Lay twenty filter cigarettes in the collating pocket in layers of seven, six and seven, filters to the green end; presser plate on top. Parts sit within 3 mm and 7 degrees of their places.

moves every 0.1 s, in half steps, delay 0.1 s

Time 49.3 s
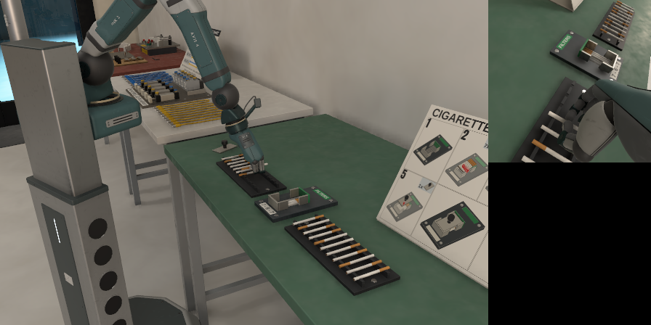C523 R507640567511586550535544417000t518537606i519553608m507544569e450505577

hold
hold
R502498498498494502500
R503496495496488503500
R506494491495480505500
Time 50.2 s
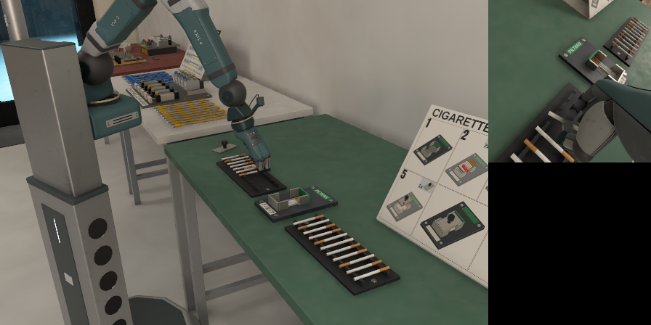C523 R509638563494589545551542425000t518537606i519553608m507544569e451505576

R521496470489426518500
R522496466489418520500
R522498464491412520500
R520498464495410519500
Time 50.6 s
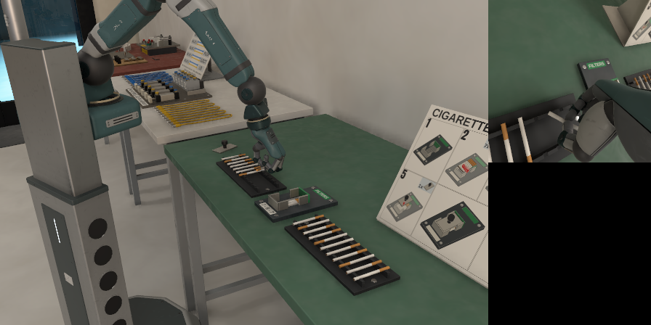C523 R512637556461589525578546457000t518537606i519553608m507544569e455510573

R520498466497410519500
R518500466499408518500
R516500465503408516500
R514500463505408515500
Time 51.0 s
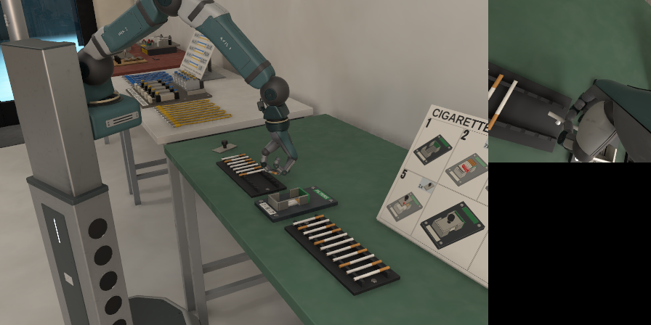C523 R516637547444582489581557513000t518537606i519553608m507544569e460519570

R514500463509410515500
R512500463510410512500
R512500463514410512500
R510500464516416509500
